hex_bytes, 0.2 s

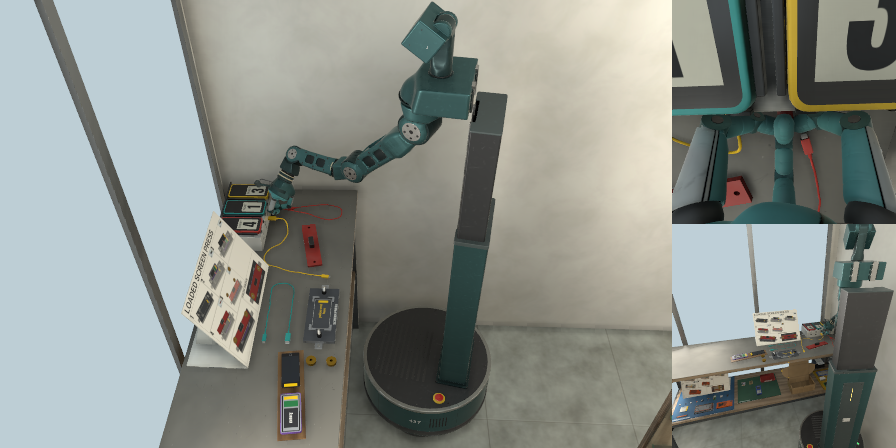R -294 1630 1784, -19 98 1, 58 10 81, 16, tips 0 -12 135, 15 9 135, 17 -10 120. Base. Camera 1646, -3 69 72, 100 5 0

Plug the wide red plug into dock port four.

82F7DA7F681E83F807FEB800800800800800800800800800800800800
